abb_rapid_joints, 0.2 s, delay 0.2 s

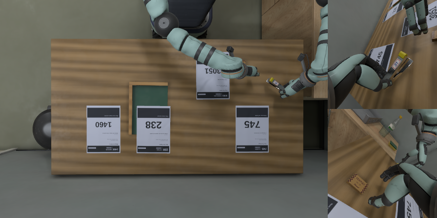R joints 107 5 -58 45 115 -77 -5, 561 212 71, 0 0 -100, 9 100 0, 54, tips 13 6 104, 17 73 105, 4 72 105. L joints 75 79 -46 76 127 -78 -6, 634 374 82, 0 0 -100, -76 65 0, 11, tips 15 -26 105, 16 -49 105, 4 -49 105. Torso joints 139. Base. Camera 707 -149 1313, 1 2 -100, 0 100 2
T_ROB_R: MoveAbsJ [107.1,5.2,-58.4,45.4,115.0,-77.0,-5.0], vmax, fine, tool0;
T_ROB_R: g_MoveTo 53.7;
T_ROB_R: Set_thumb [12.8,6.3,104.3];
T_ROB_R: Set_index [17.4,72.9,105.4];
T_ROB_R: Set_middle [3.8,72.4,105.3];
T_ROB_L: MoveAbsJ [75.2,78.6,-45.8,75.5,127.1,-78.1,-6.3], vmax, fine, tool0;
T_ROB_L: g_MoveTo 10.9;
T_ROB_L: Set_thumb [14.5,-25.7,104.6];
T_ROB_L: Set_index [16.4,-49.2,105.4];
T_ROB_L: Set_middle [3.7,-49.3,104.9];
Set_torso [139.3];
Set_base [0.0,0.0,0.0];

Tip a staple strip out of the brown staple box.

T_ROB_R: MoveAbsJ [107.1,5.3,-58.4,45.4,115.0,-77.0,-5.0], vmax, fine, tool0;
T_ROB_R: g_MoveTo 54.1;
T_ROB_R: Set_thumb [13.0,6.0,104.3];
T_ROB_R: Set_index [17.3,73.1,105.4];
T_ROB_R: Set_middle [3.7,72.6,105.3];
T_ROB_L: g_MoveTo 0.0;
T_ROB_L: Set_thumb [15.2,-46.7,96.6];
T_ROB_L: Set_index [16.5,-34.7,99.5];
T_ROB_L: Set_middle [4.0,-43.6,102.3];
Set_base [-0.1,-0.1,0.0];
